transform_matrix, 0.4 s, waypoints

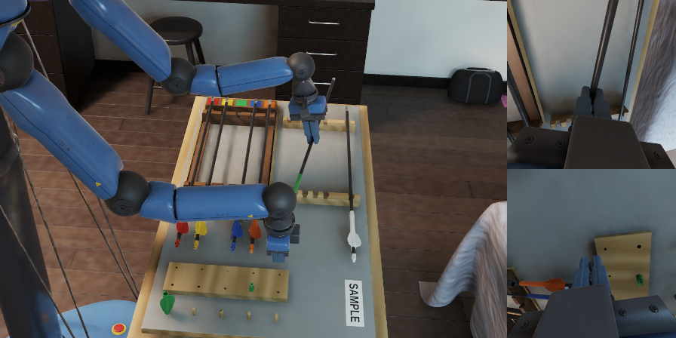R 602 -123 86, 2 26 -97, -1 -97 -26, 7. L 672 294 137, 22 -2 -98, 96 -18 22, 8. Base. Camera 626 -1285 1229, -6 79 -61, 100 9 1
right matrix: 1.000 -0.011 0.021 0.602 -0.016 -0.966 0.260 -0.123 0.018 -0.260 -0.965 0.086; gripper: 0.007
left matrix: 0.178 0.960 0.216 0.672 0.984 -0.177 -0.021 0.294 0.018 0.216 -0.976 0.137; gripper: 0.008
base: 0.000 0.000 0.000

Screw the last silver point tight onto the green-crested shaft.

right matrix: 0.999 -0.027 0.047 0.598 -0.048 -0.839 0.543 -0.110 0.024 -0.544 -0.839 0.105; gripper: 0.000
left matrix: 0.465 0.872 0.152 0.642 0.884 -0.467 -0.025 0.298 0.049 0.147 -0.988 0.174; gripper: 0.000
